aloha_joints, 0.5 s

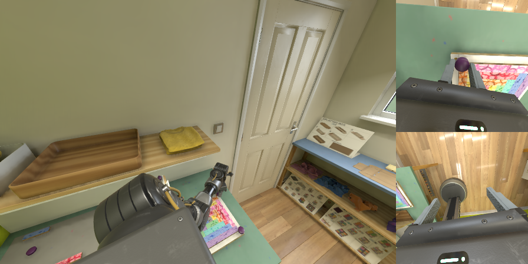R joints 119 41 -106 120 -83 21 167, 458 -278 454, 0 0 -100, 0 -100 0, 110. L joints 24 14 29 64 0 -93 -47, 509 534 65, 0 0 -100, -26 -97 0, 33. Torso joints 924. Base. Head 61 28. Camera 95 80 849, 43 77 -47, 87 -49 0
[0.427, 0.252, 0.507, 1.124, -0.005, -1.615, -0.819, 0.30, 2.086, 0.719, -1.852, 2.086, -1.440, 0.365, 2.907, 1.00, 0.924, 0.000, 0.000, 0.000, 1.063, 0.488]

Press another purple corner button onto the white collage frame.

[0.440, 0.276, 0.530, 1.064, -0.018, -1.578, -0.836, 0.21, 2.086, 0.719, -1.852, 2.086, -1.440, 0.365, 2.907, 1.00, 0.924, 0.000, 0.000, 0.000, 1.061, 0.490]
